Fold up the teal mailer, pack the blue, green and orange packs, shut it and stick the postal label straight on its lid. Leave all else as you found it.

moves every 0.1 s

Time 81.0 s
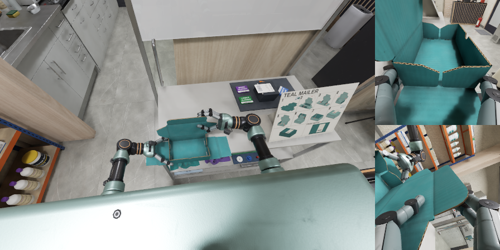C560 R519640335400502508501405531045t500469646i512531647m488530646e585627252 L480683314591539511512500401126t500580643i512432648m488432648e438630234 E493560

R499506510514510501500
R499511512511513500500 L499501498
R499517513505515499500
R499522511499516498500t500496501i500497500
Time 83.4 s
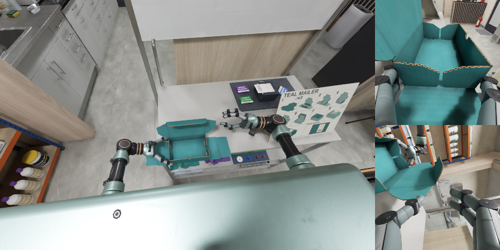C560 R549640337401500510502402517043t500469645i512530646m488529647e605618255 L480683313591539511512500401126t500581643i512433648m488433648e438630234 E493560

hold
hold
R499499499
hold
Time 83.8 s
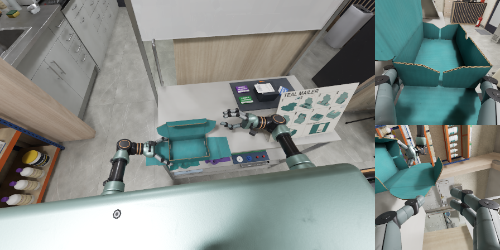C560 R549640337401500510502402517044t500469645i512530646m488529647e605618255 L480683313591539511512500401126t500581643i512433648m488433648e438630234 E493560

R501503495497501502500t500494500i500505500m500506500
R503509487491504506500
R505513482487506509500i500505500
R505514480487506510500
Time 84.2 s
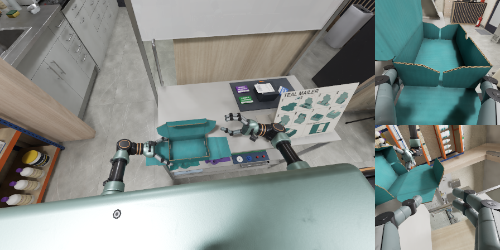C560 R551644332402492517513405530054t500464645i512534646m488535647e605618250 L480683313591539511512500401126t500581643i512433648m488433648e438630234 E493560

R505515481487506510500
R505515480486506510500
R504514480486506510500
R504515480486506510500
